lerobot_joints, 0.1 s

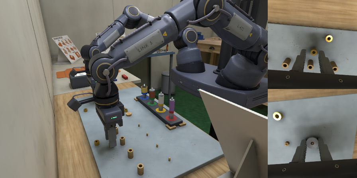R joints 8 64 20 63 -43 62 25, 616 -173 835, 0 0 -100, 0 -100 0, 27. L joints -8 69 -14 49 -8 64 7, 652 166 846, 0 0 -100, 0 -100 0, 29. Torso joints 528. Base. Camera 756 577 1174, -39 -85 -37, -90 43 -3
{"right_j1.pos": 7.6, "right_j2.pos": 64.2, "right_j3.pos": 19.5, "right_j4.pos": 63.2, "right_j5.pos": -43.4, "right_j6.pos": 62.5, "right_j7.pos": 24.8, "right_grip.pos": 24, "left_j1.pos": -8.4, "left_j2.pos": 68.8, "left_j3.pos": -13.7, "left_j4.pos": 49.5, "left_j5.pos": -8.3, "left_j6.pos": 63.8, "left_j7.pos": 7.3, "left_grip.pos": 26, "t1.pos": 528.0, "forward.pos": 0.0, "left.pos": 0.0, "turn_left.pos": 0.0}

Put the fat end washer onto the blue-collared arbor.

{"right_j1.pos": 7.5, "right_j2.pos": 63.6, "right_j3.pos": 19.6, "right_j4.pos": 63.4, "right_j5.pos": -43.2, "right_j6.pos": 62.9, "right_j7.pos": 24.8, "right_grip.pos": 0, "left_j1.pos": -8.4, "left_j2.pos": 68.8, "left_j3.pos": -13.7, "left_j4.pos": 49.5, "left_j5.pos": -8.3, "left_j6.pos": 63.7, "left_j7.pos": 7.3, "left_grip.pos": 26, "t1.pos": 528.0, "forward.pos": 0.1, "left.pos": -0.2, "turn_left.pos": 0.0}
